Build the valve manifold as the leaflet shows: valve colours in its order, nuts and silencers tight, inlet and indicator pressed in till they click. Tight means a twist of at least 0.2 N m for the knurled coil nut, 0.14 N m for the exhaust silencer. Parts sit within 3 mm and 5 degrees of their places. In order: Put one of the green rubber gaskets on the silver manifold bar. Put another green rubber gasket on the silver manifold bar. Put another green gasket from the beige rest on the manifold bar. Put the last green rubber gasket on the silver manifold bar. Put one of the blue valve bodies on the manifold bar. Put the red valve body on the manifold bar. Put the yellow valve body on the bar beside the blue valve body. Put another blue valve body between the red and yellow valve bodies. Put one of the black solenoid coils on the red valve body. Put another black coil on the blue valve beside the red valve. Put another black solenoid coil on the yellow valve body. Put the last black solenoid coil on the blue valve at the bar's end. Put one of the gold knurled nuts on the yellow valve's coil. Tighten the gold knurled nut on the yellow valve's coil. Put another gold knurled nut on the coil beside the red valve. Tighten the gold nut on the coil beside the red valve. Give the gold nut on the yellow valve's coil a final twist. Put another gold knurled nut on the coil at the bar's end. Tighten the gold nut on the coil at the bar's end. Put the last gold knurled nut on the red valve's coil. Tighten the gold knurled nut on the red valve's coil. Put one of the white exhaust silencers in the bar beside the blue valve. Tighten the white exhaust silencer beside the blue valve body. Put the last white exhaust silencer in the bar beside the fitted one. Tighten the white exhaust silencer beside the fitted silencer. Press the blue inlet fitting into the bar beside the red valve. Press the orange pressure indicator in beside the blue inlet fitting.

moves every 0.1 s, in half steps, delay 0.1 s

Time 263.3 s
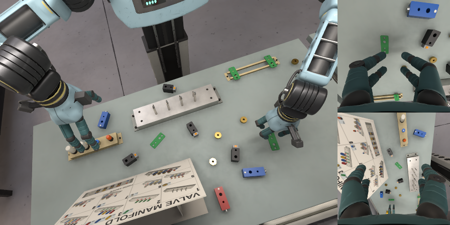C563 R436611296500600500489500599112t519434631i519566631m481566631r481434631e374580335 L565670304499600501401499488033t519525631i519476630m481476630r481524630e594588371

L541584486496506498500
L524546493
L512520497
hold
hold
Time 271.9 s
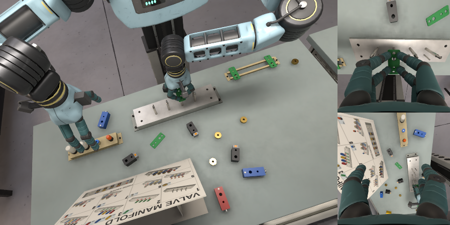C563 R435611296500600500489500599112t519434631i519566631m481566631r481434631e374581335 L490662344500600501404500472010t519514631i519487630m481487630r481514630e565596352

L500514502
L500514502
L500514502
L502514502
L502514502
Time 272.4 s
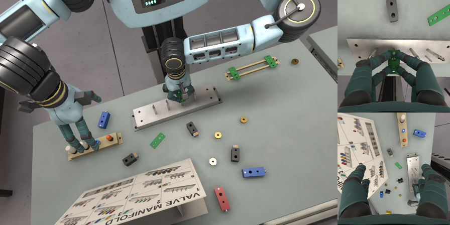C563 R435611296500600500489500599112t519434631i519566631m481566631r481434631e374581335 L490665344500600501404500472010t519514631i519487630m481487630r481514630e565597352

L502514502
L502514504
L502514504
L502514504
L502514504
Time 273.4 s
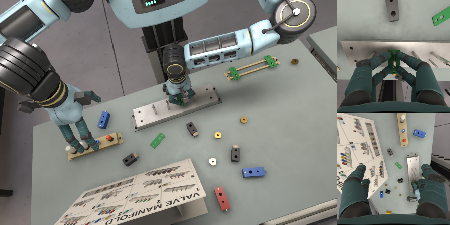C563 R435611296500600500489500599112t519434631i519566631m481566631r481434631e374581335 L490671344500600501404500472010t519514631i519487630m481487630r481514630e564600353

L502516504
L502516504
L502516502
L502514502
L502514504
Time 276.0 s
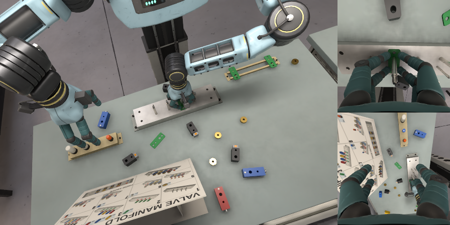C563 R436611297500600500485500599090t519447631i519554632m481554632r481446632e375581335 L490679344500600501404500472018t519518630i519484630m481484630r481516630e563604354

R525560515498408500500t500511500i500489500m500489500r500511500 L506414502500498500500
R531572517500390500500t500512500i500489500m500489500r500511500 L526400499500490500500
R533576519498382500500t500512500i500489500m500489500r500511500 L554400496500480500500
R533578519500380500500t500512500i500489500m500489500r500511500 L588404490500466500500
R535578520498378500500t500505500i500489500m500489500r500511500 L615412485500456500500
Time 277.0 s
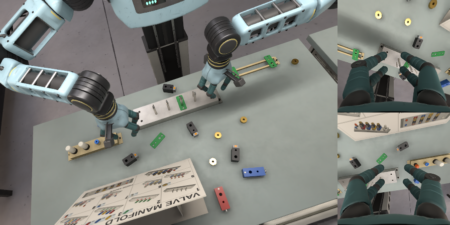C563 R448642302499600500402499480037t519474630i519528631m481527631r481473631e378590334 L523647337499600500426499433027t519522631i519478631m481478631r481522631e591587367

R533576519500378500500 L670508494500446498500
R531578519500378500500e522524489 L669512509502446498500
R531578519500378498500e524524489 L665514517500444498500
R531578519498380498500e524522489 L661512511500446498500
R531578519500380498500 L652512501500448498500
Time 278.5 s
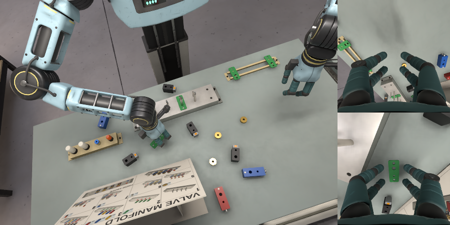C563 R465684311500600500574500433040t519472631i519528631m481528631r481472631e393605327 L581651335499600500483500401027t519522631i519478631m481478631r481522631e609581405

hold
hold
hold
R498500500 L496498500
R496500500
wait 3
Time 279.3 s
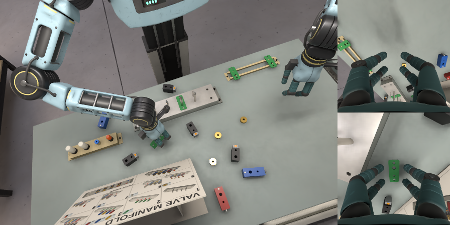C563 R464684311500600500574500433040t519472631i519528631m481528631r481472631e393605327 L580651335500600500483500401027t519522631i519478631m481478631r481522631e609581404

hold
R498504500498498500500
R498508500
R498512500
R500514500500498500500
R500514500
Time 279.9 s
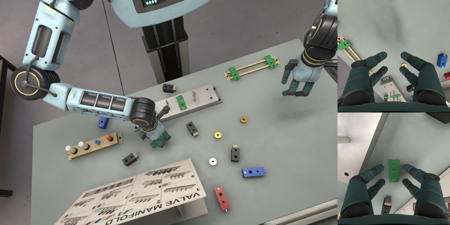C563 R464686310500600499575500434040t519472631i519528631m481528631r481472631e394605327 L580651335499600500483500401027t519522631i519478631m481478631r481522631e609581404

R500514502
R498514502
R498514502
R498514502
R500514502
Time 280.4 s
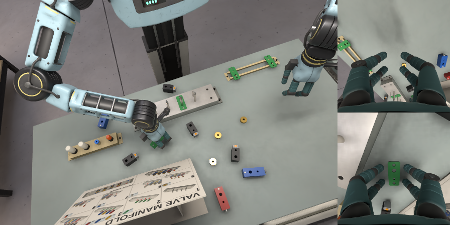C563 R464689310500600500575500434040t519472631i519528631m481528631r481472631e395607327 L580651335499600500483500401027t519522631i519478631m481478631r481522631e609581404

R500512502
R498500502
hold
hold
hold
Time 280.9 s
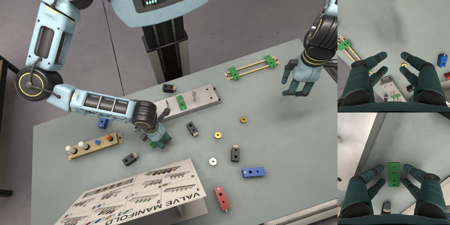C563 R464690310500600500575500434040t518472631i519528631m481528631r481472631e395607328 L580651335499600500483500401027t519522631i519478631m481478631r481522631e609581404

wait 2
Rt500505500i500495500m500495500r500505500
R500500500t500512500i500488500m500488500r500512500
Rt500512500i500488500m500488500r500512500
Rt500506500i500494500m500494500r500506500
Rt500505498i500493498m500493498r500507498
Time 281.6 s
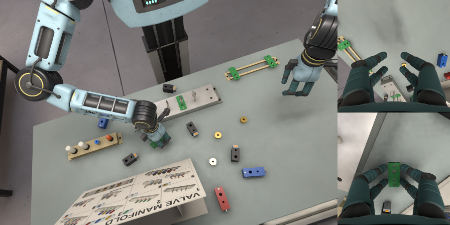C563 R464689310500600500575500434022t519481631i519520631m481519631r481481631e395607327 L580651335500600500483500401027t519522631i519478631m481478631r481522631e609581404

R498502500t500506498i500492497m500492497r500508497
Rt500506498i500491497m500491497r500509497
Rm500494498
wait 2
R500492500500502500500
R502480498500510498500
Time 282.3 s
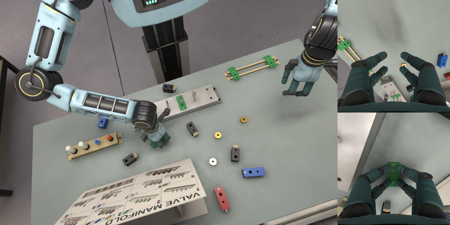C563 R464689310500600500575500434011t519486630i519513630m481513630r481486630e395607327 L580651335499600500483500401027t519522631i519478631m481478631r481522631e609581404

R516456491500532498500
R529436485500560498500
R545422476500592500500
R553416468500614500500
R558414463500626500500
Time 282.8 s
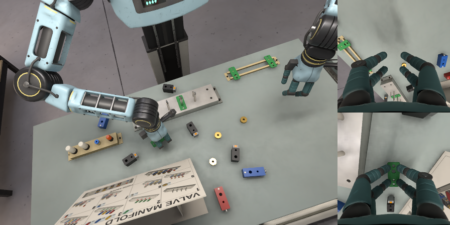C563 R468680308500600500553499415011t519486630i519513630m481513630r481486630e396606326 L580651335500600500483500401027t519522631i519478631m481478631r481522631e609581404

R560414461500630500500
R562416463500630500500
R559418465500624500500
R549432472498604500500
R535448480498578500500
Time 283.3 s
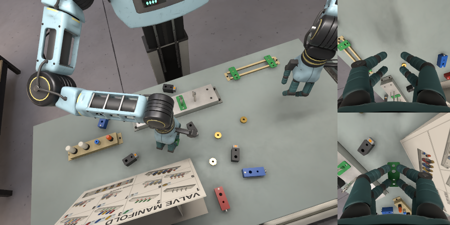C563 R482662299500600500463500407010t519487630i519513630m481513630r481487630e408606321 L580651335500600500483500401027t519522631i519478631m481478631r481522631e609581404

R520470489498546498500
hold
R500496500
hold
R498500502500500500500
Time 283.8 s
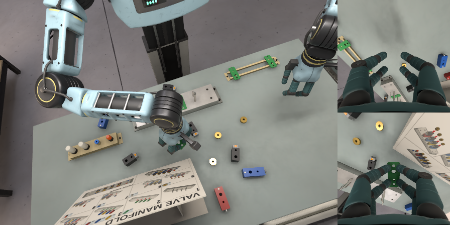C563 R486655296500600499432500426010t519486630i519513630m481513630r481487630e413606319 L580651335499600500483500401027t519522631i519478631m481478631r481522631e609581404

B499500500
B493498500
B481494500
B467490500
R490494510 B455487500
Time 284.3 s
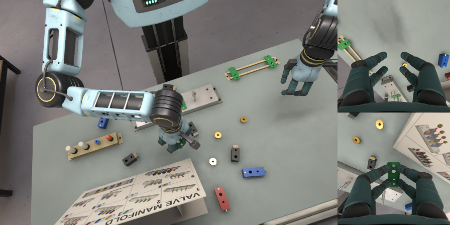C563 R486656298500600500432500427010t519486630i519513630m481513630r481487630e411606322 L579651336499600501483500401027t519522631i519478631m481478631r481522631e607581408

B445485499
B440483499
B438482500
B441483500
B446485500
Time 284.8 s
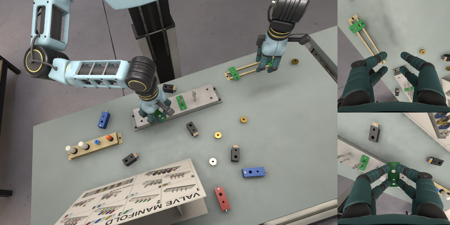C563 R469655324500600499432500427011t519486630i519513630m481513630r481487630e395606346 L563650362500600500483500401027t519522631i519478631m481478631r481522631e591581432

B455487499
B467490500
B481494500
hold
hold
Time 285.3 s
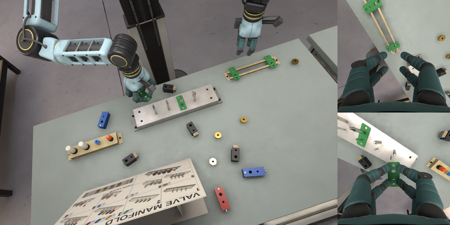C563 R457655342500600499432500427011t519486630i519513630m481513630r481487630e384606364 L550650380500600500483500401027t519522631i519478631m481478631r481522631e580581449

hold
hold
hold
hold
hold
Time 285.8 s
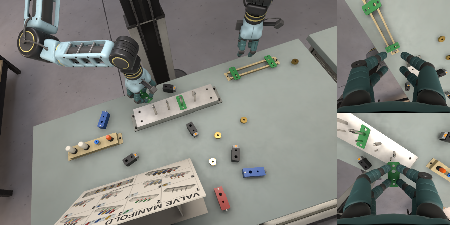C563 R458656341500600500432500427011t519486630i519513630m481513630r481487630e384606364 L551651379499600500483500401027t519522631i519478631m481478631r481522631e580581449

hold
hold
hold
hold
hold
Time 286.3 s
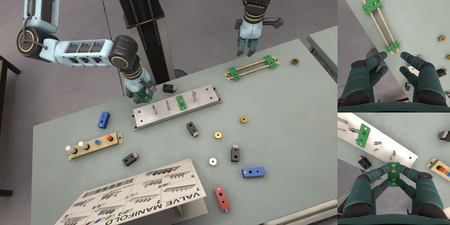C563 R457656341500600500432500427011t519486630i519513630m481513630r481487630e384606364 L551651379499600500483500401027t519522631i519478631m481478631r481522631e580581449

R504502498500516500500
R512508489500534500500
R523518479500562500500
R527524475500578500500
R525524479500572500500
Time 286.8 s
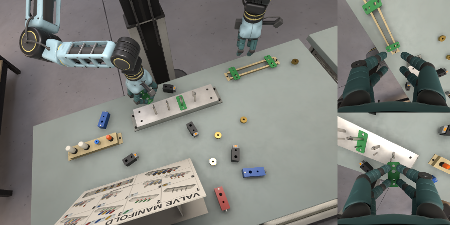C563 R459657340500600500421500439011t519486630i519513630m481513630r481487630e386607364 L551651380500600500483500401027t519522631i519478631m481478631r481522631e580581449

R517520485500554498500
R508512494498530498500
R502506498
hold
hold
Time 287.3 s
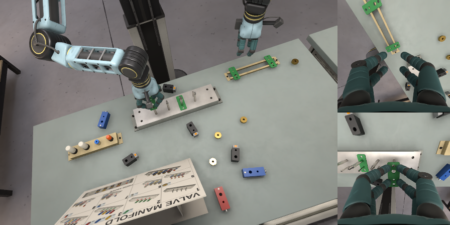C563 R463661336500600500404500472011t519486630i519513630m481513630r481487630e391609365 L551651380499600500483500401027t519522631i519478631m481478631r481522631e580581449

hold
R498500500
R496504500502500500500
R496510500
R496512500
R498514500
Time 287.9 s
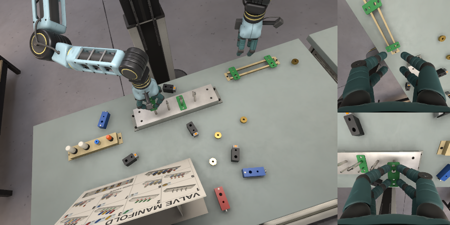C563 R463662336500600501404500472011t519486630i519513630m481513630r481487630e392609365 L551651380499600500483500401027t519522631i519478631m481478631r481522631e580581449

R498514500
R498514502
R498514502
R498514502
R496514502
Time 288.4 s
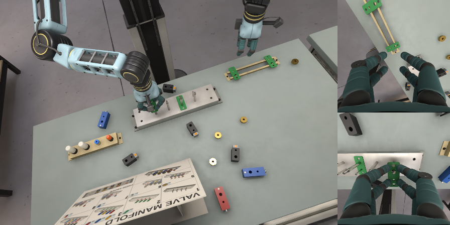C563 R463665336500600501404500472011t519486630i519513630m481513630r481487630e392610365 L551651380499600500483500401027t519522631i519478631m481478631r481522631e580581449

R496512502
R498512502
R498516500
R498500500
hold
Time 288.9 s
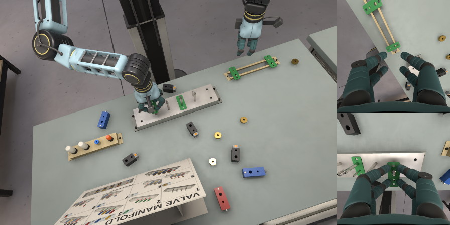C563 R463668336500600501404500472011t519486630i519513630m481513630r481487630e392611366 L551651380499600500483500401027t519522631i519478631m481478631r481522631e580581449

R498486500
hold
hold
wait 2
R498498500498502500500
hold
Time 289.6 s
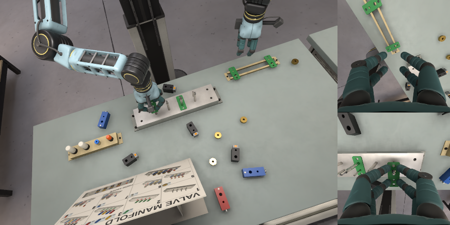C563 R463667336500600501404500472011t518486630i519513630m481513630r481487630e392611365 L551651380499600500483500401027t519522631i519478631m481478631r481522631e580581449

R498504500
R498508500
R498512500
R498514500
R498516500
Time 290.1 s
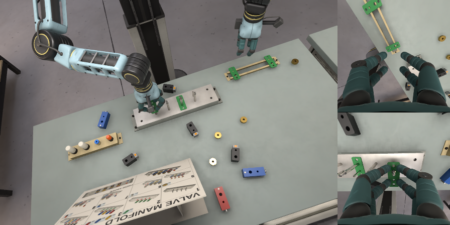C563 R463667336500600500404500473011t518486630i519513630m481513630r481487630e392611366 L551651380499600500483500401027t519522631i519478631m481478631r481522631e580581449

R498516500
R498516500
R498516500
R498516500
R498516500
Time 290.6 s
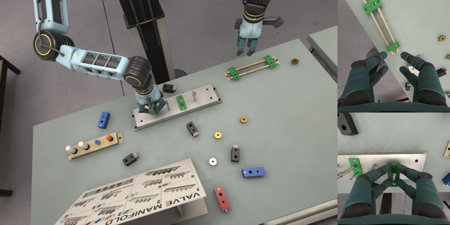C563 R463671336500600500404500473011t518486630i519513630m481513630r481487630e392612366 L551651380499600500483500401027t519522631i519478631m481478631r481522631e580581449

R498516500
R498516500
R498514500
R498514500500500500500
R498514500
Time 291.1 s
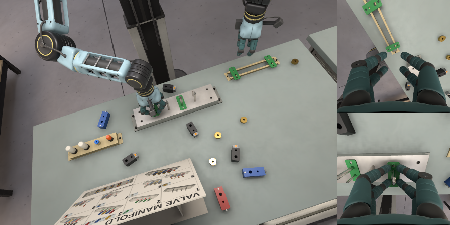C563 R463674336500600500404500473011t518486630i519513630m481513630r481487630e393613367 L551651380499600500483500401027t519522631i519478631m481478631r481522631e580581449

R498516500
R498516500
R498514500
R498514500
R498514500
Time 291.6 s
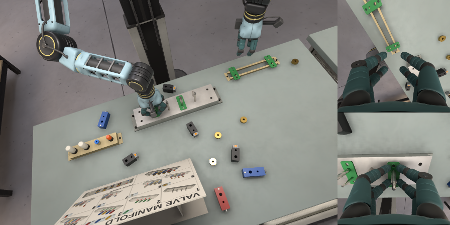C563 R463677336500600500404500473011t518486630i519513630m481513630r481487630e393614367 L551651380499600500483500401027t519522631i519478631m481478631r481522631e580581449

R498516500
R498516500
R498514500
hold
hold
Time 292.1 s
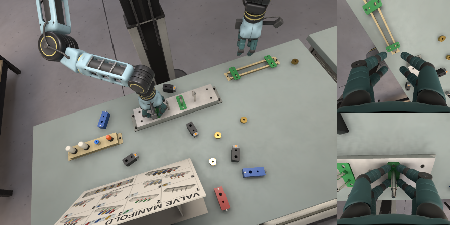C563 R463680336500600500404500472011t518486630i519513630m481513630r481487630e394614368 L551651380499600500483500401027t519522631i519478631m481478631r481522631e580581449

hold
R498500500t500502500i500497499m500496499r500504499 L498498500t500506500i500493500m500494500r500507500
R498496500t500498500i500501500m500501500r500499500 L500498502500502500500
R498486500t500493501i500506501m500506501r500494501 L514510505500514500500i500495500r500505500
R498470500t500492501i500509501m500508501r500491501 L535528512500530500500
R498442502t500494501m500507501 L565554523500556498500
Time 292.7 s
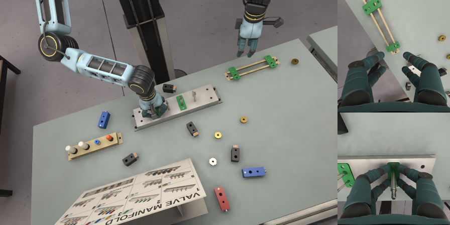C563 R463680336500600500404500473014t518484630i519515630m481515630r481485630e394614368 L552651380499600500481500402038t519527631i519473631m481473631r481527631e580581450

R496418504 L592572532500576498500m500499500
R492402504 L608586537500592498500
R480404503500502500500 L618590539498598498500
R450418500502506500500 L618592537498600498500
R414440502502510502500 L614588537498596498500
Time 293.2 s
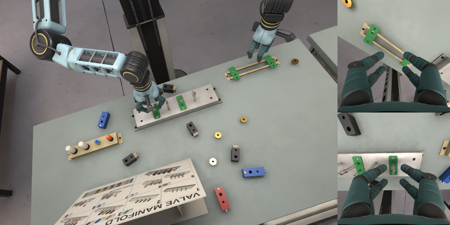C563 R462664336500600499404500473027t518478631i519522631m481521631r481478631e390609365 L570666385499600501433500426039t519528631i519472631m481472631r481528631e580583455

R378456501502514502500e399484521 L593572530498580498500
R358470502502516502500 L569552525498560498500
R346476503502518500500 L539528514498534496500
R344478505502518500500 L516512507
R346478505500516502500
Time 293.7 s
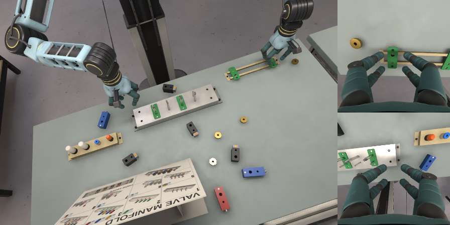C563 R439654336500600500402500482028t518478631i519522631m481521631r481478631e369605369 L589681391499600500404499471039t519528631i519472631m481472631r481528631e579585456

R354480504500516502500
R378484503502514502500 L498498502500500500500
R408488502502510502500
R448492502
R476496501
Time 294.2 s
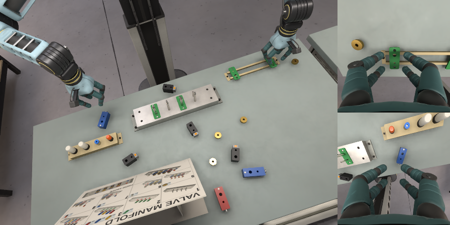C563 R411650337500600500400500493028t518478631i519522631m481521631r481478631e348594381 L590681391500600500404500473039t519528631i519472631m481472631r481528631e579586456

hold
hold
R498498502
hold
L498504502
L496508500
